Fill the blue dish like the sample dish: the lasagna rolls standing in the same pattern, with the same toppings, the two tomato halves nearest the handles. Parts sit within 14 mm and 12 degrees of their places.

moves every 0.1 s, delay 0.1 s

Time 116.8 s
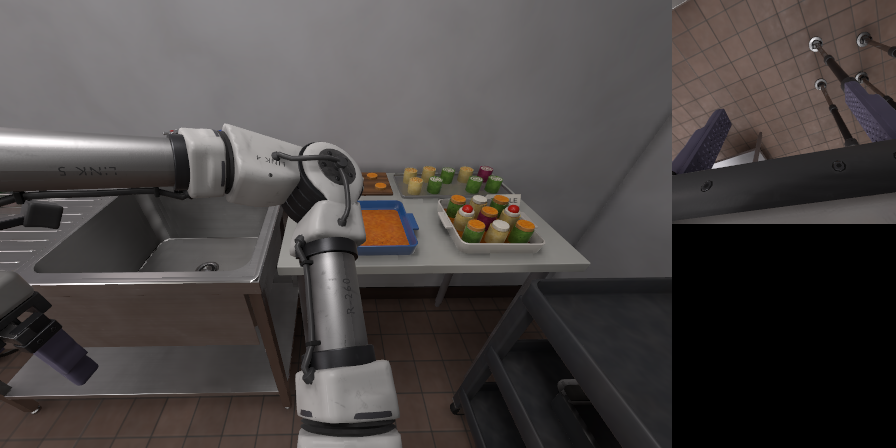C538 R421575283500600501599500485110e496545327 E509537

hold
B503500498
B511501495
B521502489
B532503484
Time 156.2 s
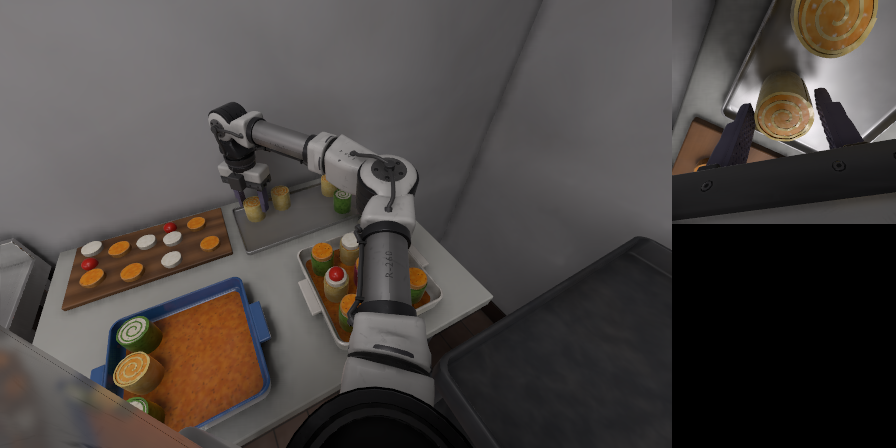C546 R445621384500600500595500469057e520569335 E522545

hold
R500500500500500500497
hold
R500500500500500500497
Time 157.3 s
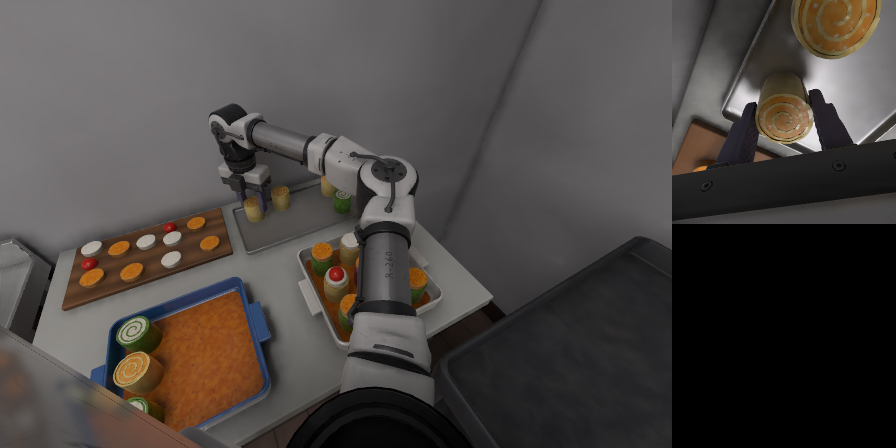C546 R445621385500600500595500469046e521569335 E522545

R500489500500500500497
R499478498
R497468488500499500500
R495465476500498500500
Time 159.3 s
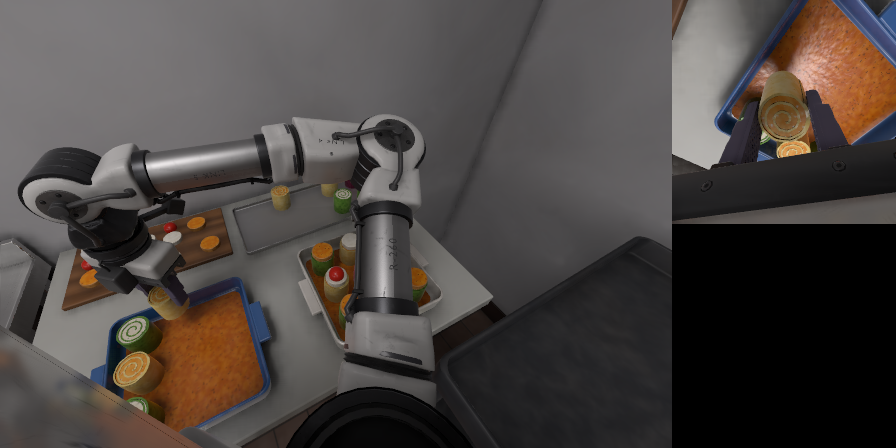C546 R429605306500600500598500479042e517551331 E522545

R500500499500500500500
hold
hold
hold
R500509500
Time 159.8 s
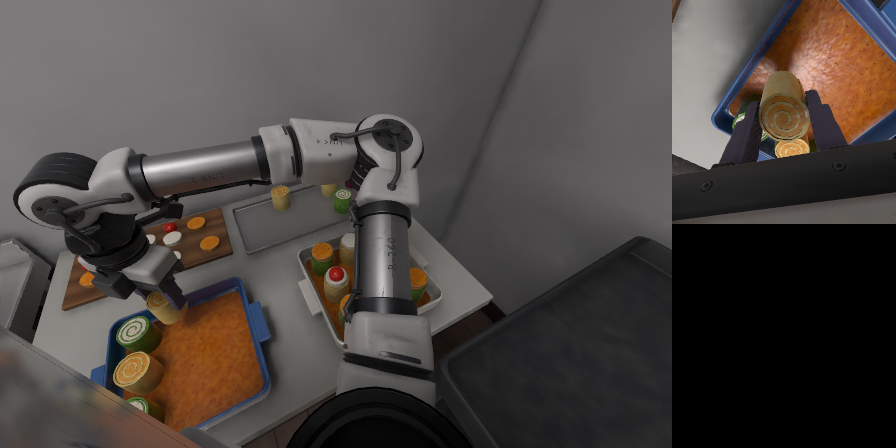C546 R429605306500600500598500479041e517551331 E522545

R500518500
R500523499
R499523500
R499520499
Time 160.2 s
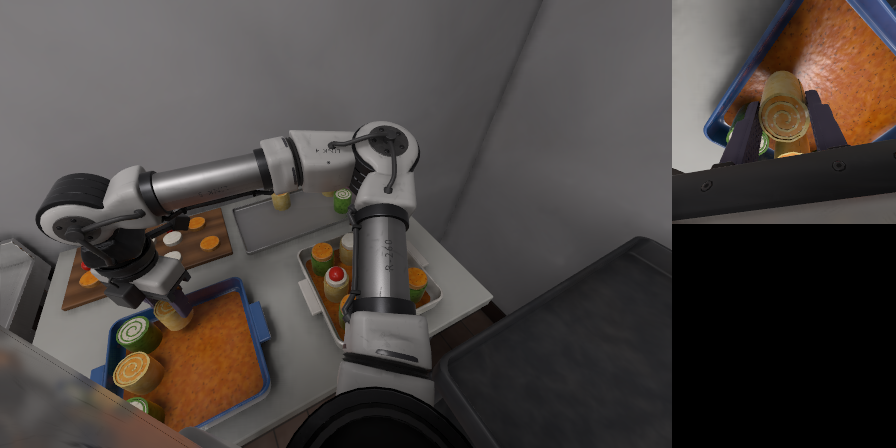C546 R429613306500600500598500478041e516554332 E522545

R500516499
R500511500
R500506500
R500503500
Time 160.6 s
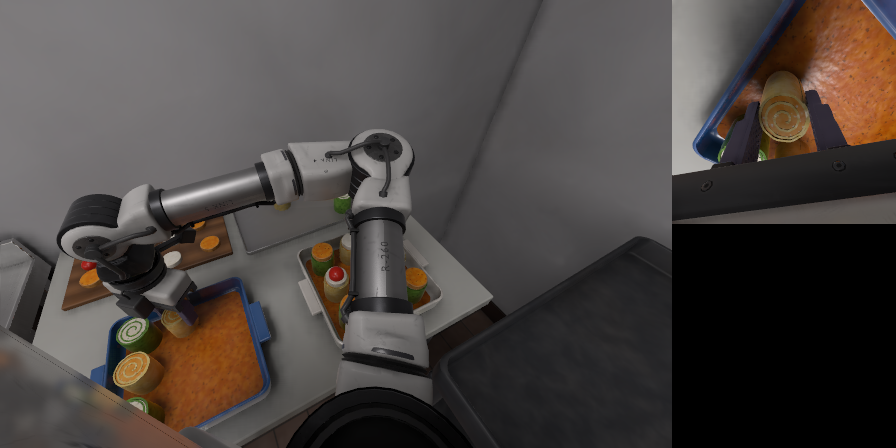C546 R429619306500600500598500478041e516557333 E522545

hold
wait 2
R500500500500500500525
hold
hold
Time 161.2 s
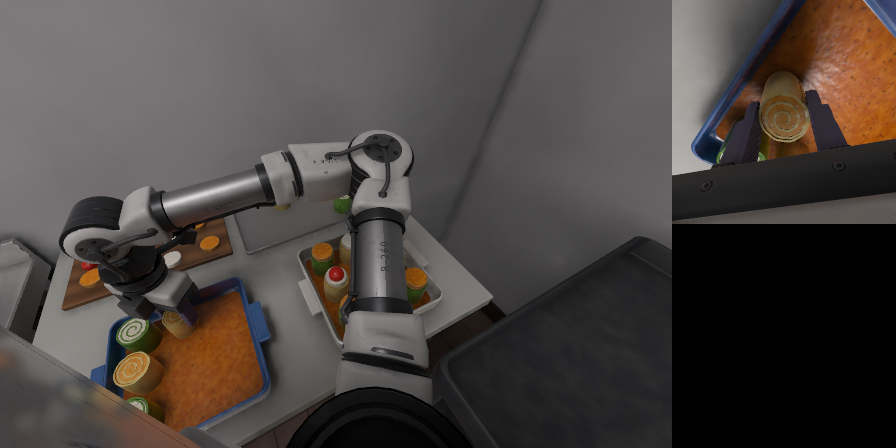C546 R429620306500600500598500478041e516558333 E522545

hold
hold
hold
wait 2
R501487501
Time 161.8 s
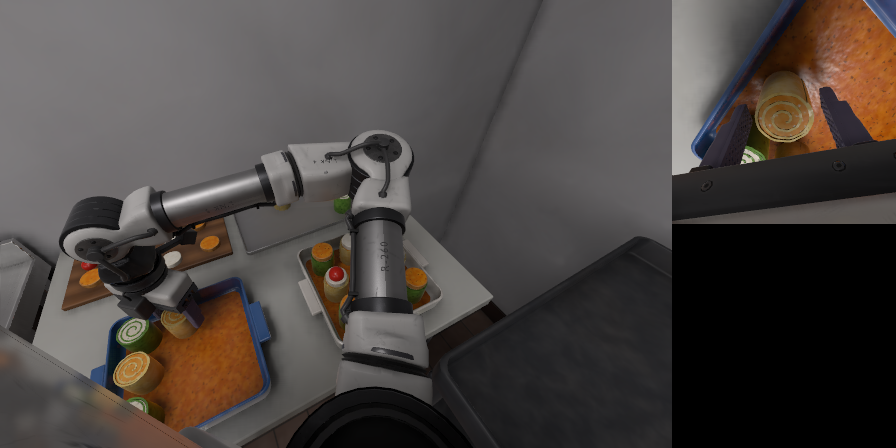C546 R429620306500600500598500478066e516558333 E522545

R502476505
R507474520
R513480537
R517488547
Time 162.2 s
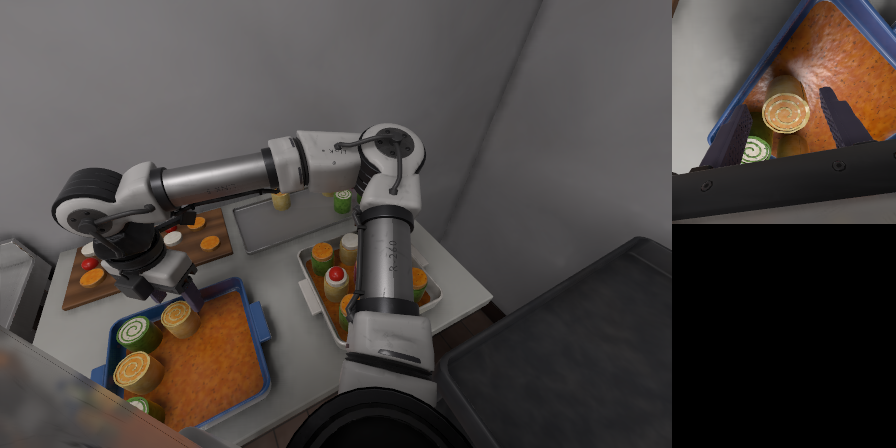C546 R431611312500600500598500479066e519555332 E522545

R518493549
R518497549
R518499549
R518500549
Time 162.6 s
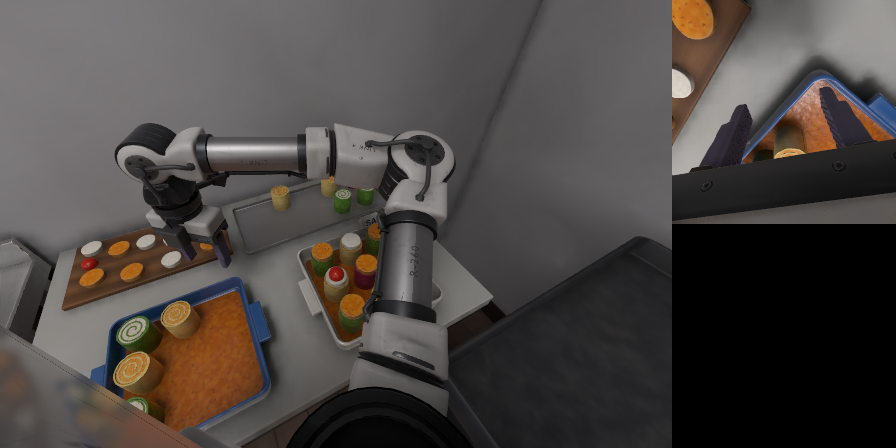C546 R438608330500600499598500479066e529557331 E522545

R518500549
R518501549
R517501549
R518500550
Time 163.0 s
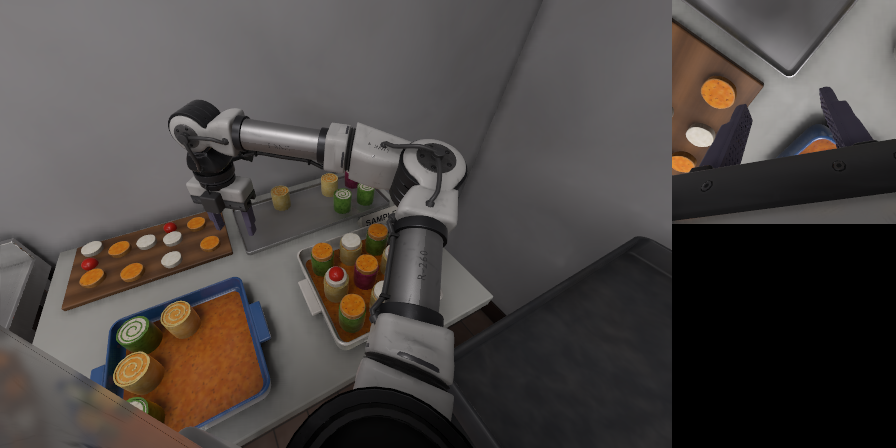C546 R446608354500600499598500479066e533560330 E522545

R518500549
R518501549
R517502549
R517502549
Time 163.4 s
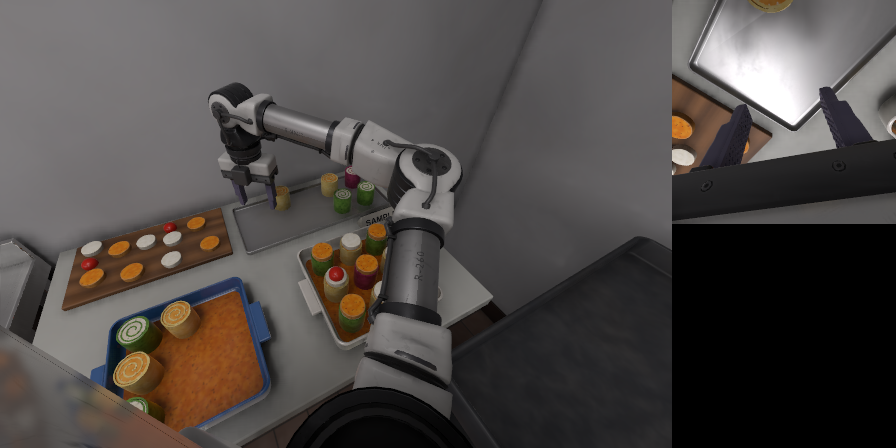C546 R454608375500600499598500479066e533562331 E522545

R517503548
R515506541
R510507530
R505505516
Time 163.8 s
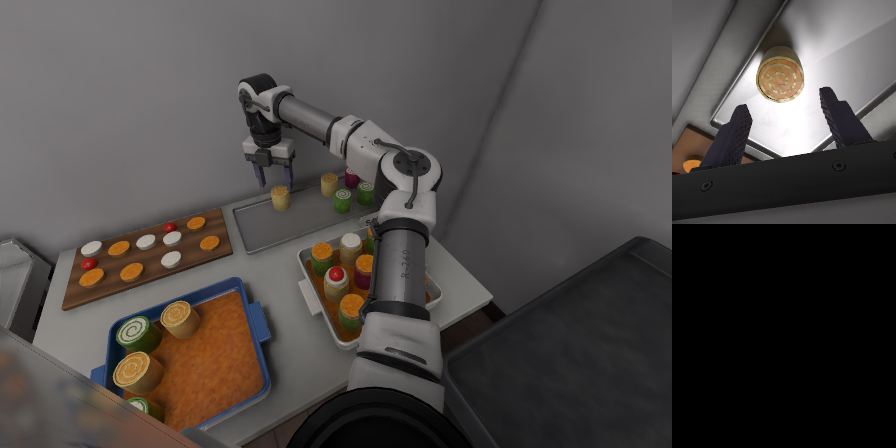C546 R461610394500600499598500478066e527564333 E522545

R501501505
hold
hold
R500500500
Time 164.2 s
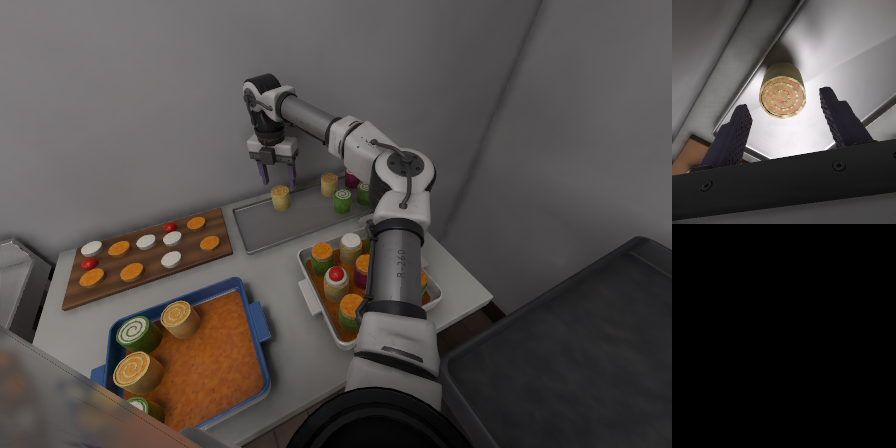C546 R462610397500600500598500479066e525565333 E522545

hold
R500505500500500500497
R499514500
R499520499
R499521499
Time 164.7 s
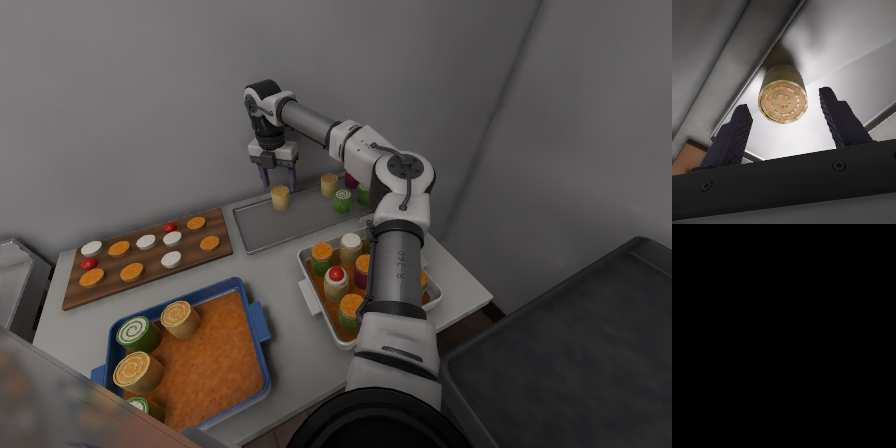C546 R461614397500600500598500479063e526566333 E522545

R499517500500500500497
R499512500
R499507500500500500497
hold
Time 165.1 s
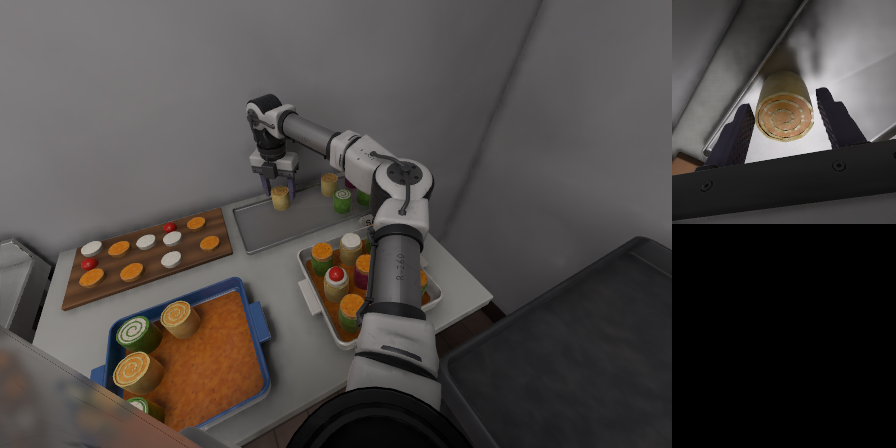C546 R461621397500600500598500479057e526569334 E522545

R500501500500500500497
hold
R500500500500500500497
hold
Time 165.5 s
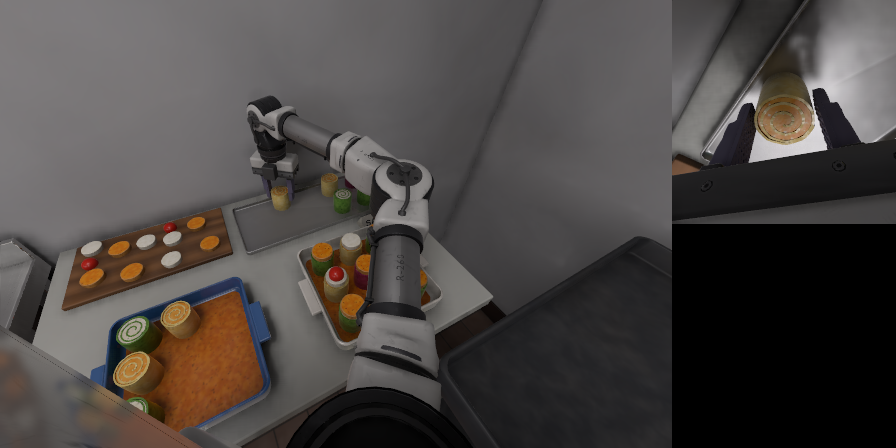C546 R461621397500600500598500478051e526570334 E522545

R500500500500500500497
hold
R500500500500500500497
hold
hold
R500500500500500500497
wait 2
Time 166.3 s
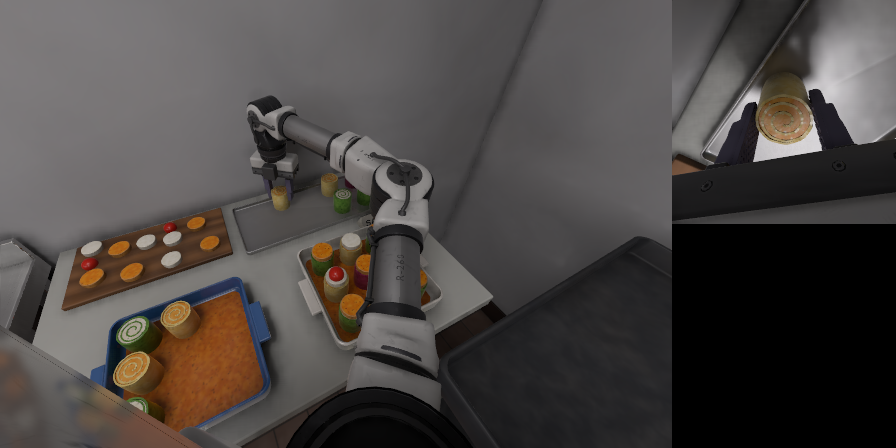C546 R461621397500600500598500478046e526570334 E522545

R500500500500500500497
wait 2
R500489499
R500476496500500500497
R498466486
R496464473
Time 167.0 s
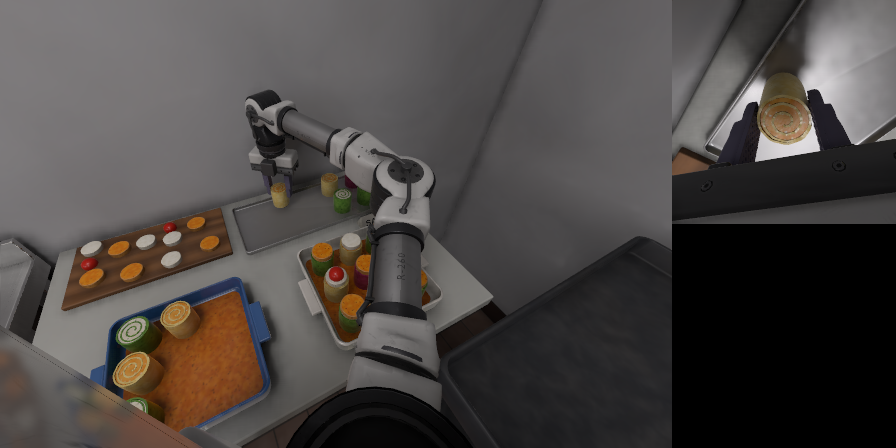C546 R461616396500600500598500478044e526567333 E522545

R494469460500500500497
R494479451
R493488446
R492493445
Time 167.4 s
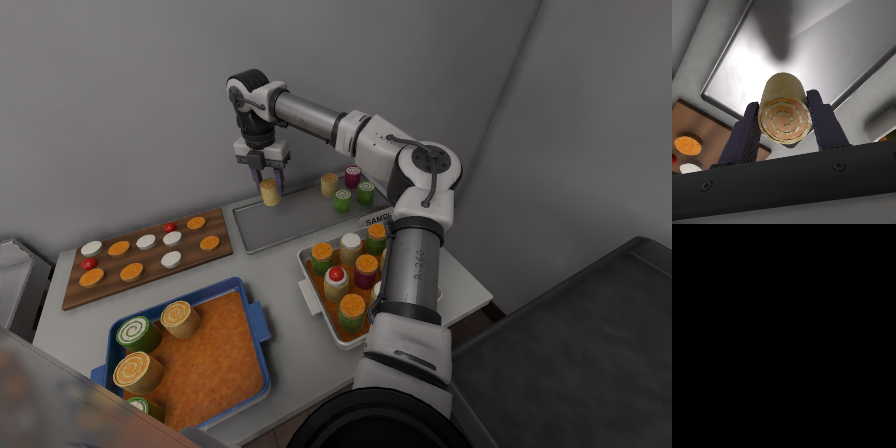C546 R459604380500600500598500479043e534560330 E522545

R491496444
R491498444
R492500444499500500497
R492500444
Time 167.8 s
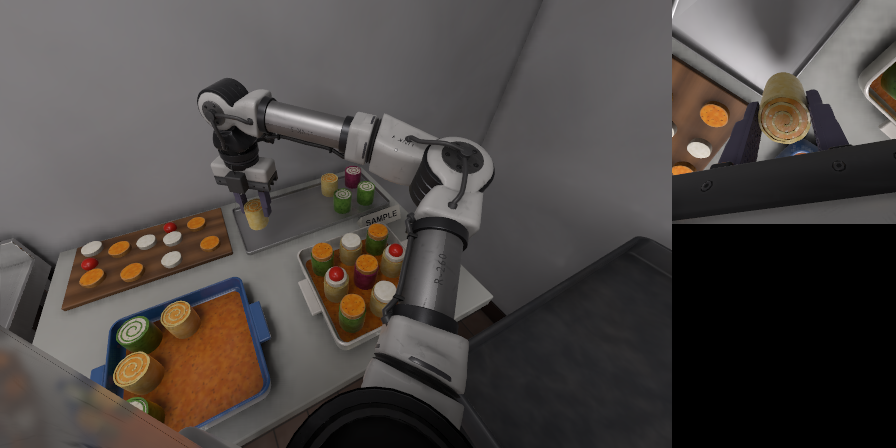C546 R456602356500600501598500478042e541557327 E522545

R492500444
R491499444
R492499444
R491500444
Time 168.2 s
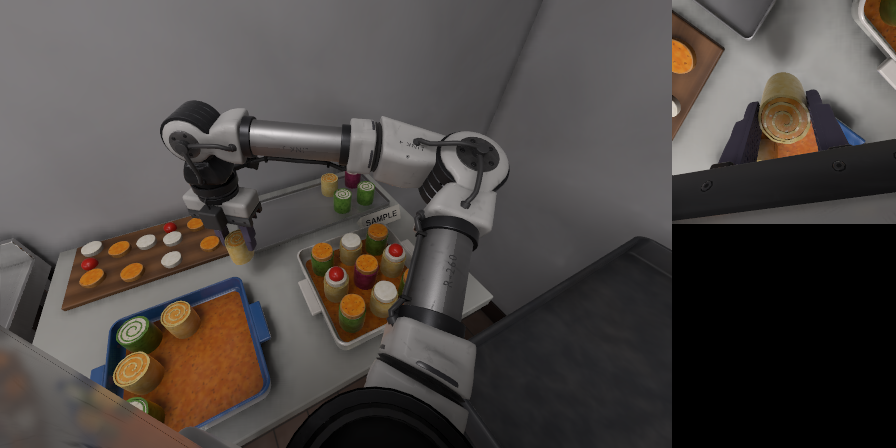C546 R452602332501600500598500479042e542554325 E522545

R491500444
R491500444
R492500444
R492500443e475499508
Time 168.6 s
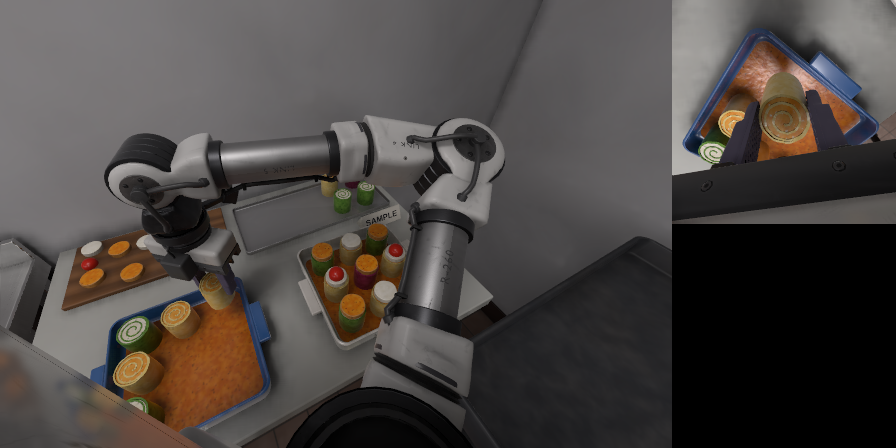C546 R449602308500600500598500478041e538549325 E522545

R491501444e468506512
R491502446e464501510
R493504454e463505510
R495506464e468508509
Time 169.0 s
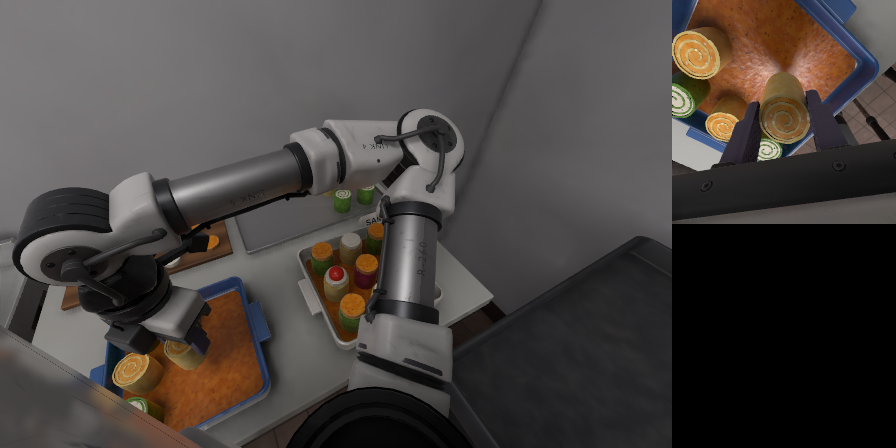C546 R446603288500600500598500479041e525548328 E522545

R497505480e481506505
Re494501501
hold
hold
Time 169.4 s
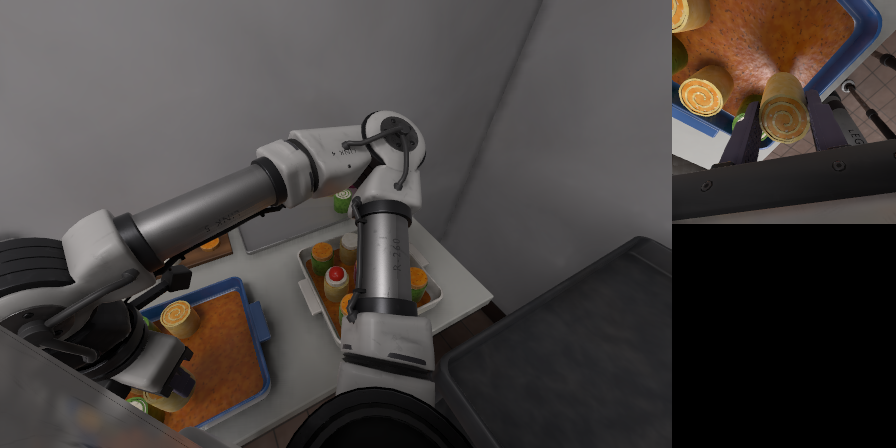C546 R445605275500600500598500479041e517550330 E522545

R499509500
R499519499
R500523499
R500523500
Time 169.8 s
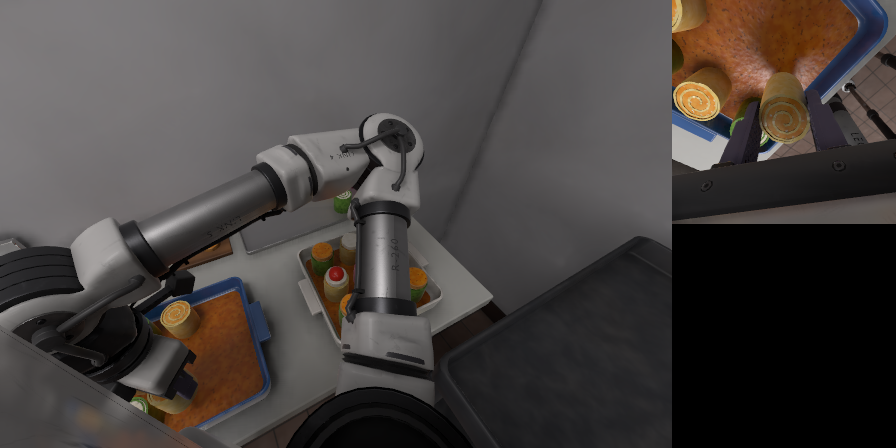C546 R444609275500600500598500479041e516552331 E522545

R500520500
R500516499
R500511499
R500507500
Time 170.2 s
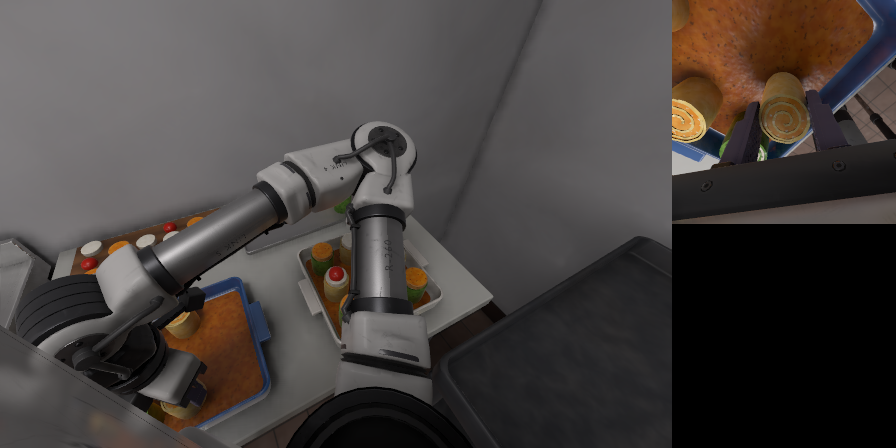C546 R444618275500600500598500478041e515555332 E522545

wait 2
R500500500
hold
R500500500500500500525
hold
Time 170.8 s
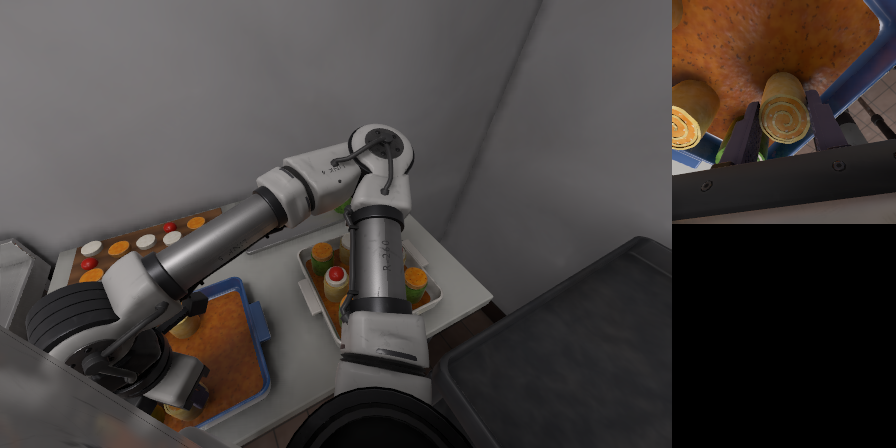C546 R444620275500600500598500478041e515555332 E522545

hold
hold
hold
hold
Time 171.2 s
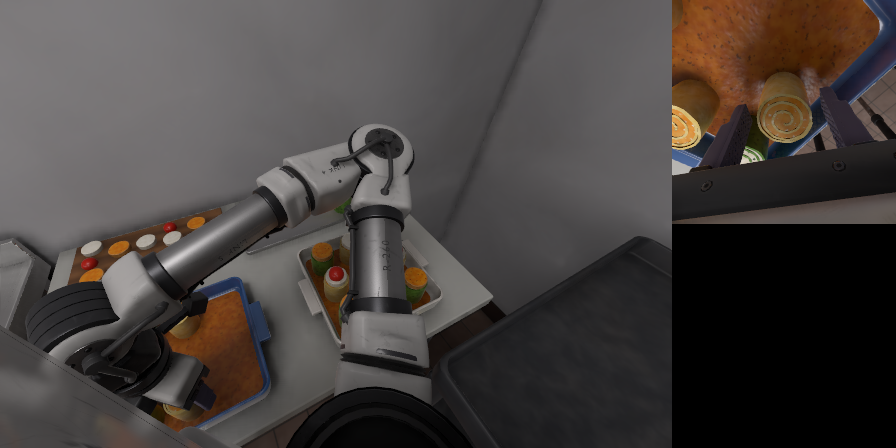C546 R444620275500600500598500478066e515555332 E522545

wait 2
R501487501
R502474505
R507467516
R513467528500501500500
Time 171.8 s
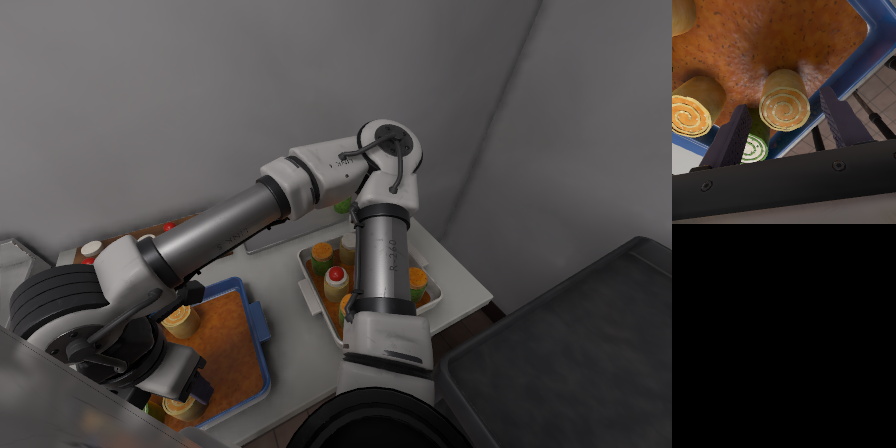C546 R445612277500600500598500479066e517553332 E522545

R518474538
R521483544500501500500
R522491548
R523496548501501500500
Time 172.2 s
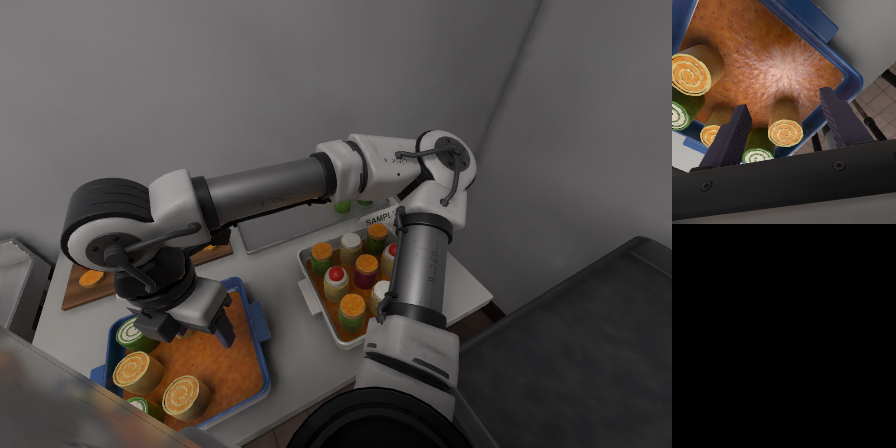C546 R453602293500600499597500477066e534556329 E522545

R523499548e539503483
R523500549e535499482
R523500549500501499500e527502485
R523501548e524494483
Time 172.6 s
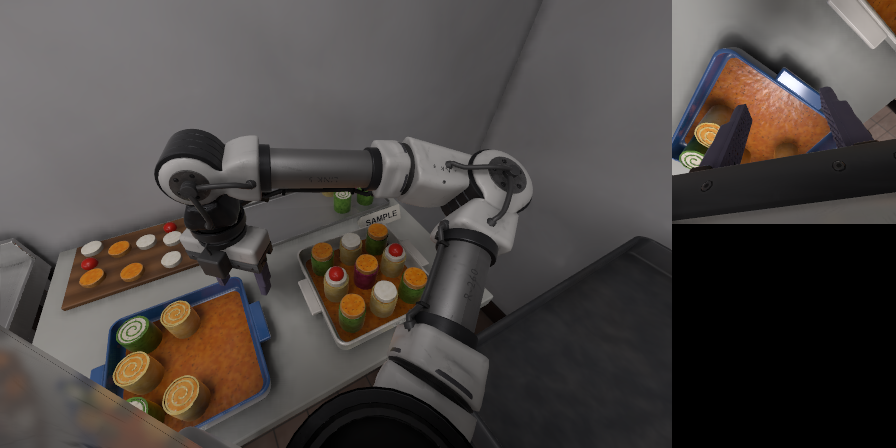C546 R462601312500600500597500476066e551559322 E522545

R523500548501501500500e521494484
R523499548e516502489
R523501548501501500500
R523502548500502500500
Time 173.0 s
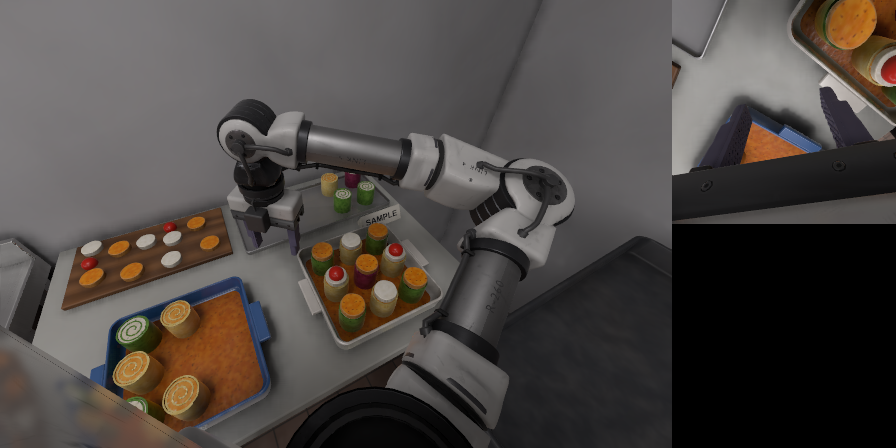C546 R472601333500600500597500475066e560559317 E522545

R523501548e504491494
R522500548e502488495
R522499549501501499500e498495500
R523501549
